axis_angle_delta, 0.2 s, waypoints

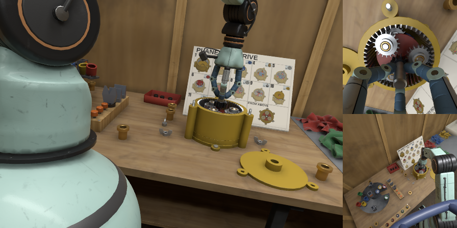R 429 -307 149, 0 1 -100, 99 -16 0, 14, tips 0 -15 146, 13 8 146, -12 8 146. Base. Camera -333 -211 342, 93 7 -35, 12 -99 12

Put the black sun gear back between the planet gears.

position: -0.1 -0.2 -0.1; rotation: 0.00 0.00 -1.00 1.0; gripper: 0.0; thumb: 0.0 1.3 -0.7; index: -1.6 -0.9 -1.0; middle: 1.7 -1.0 -1.1
base: 0.0 0.0 0.0
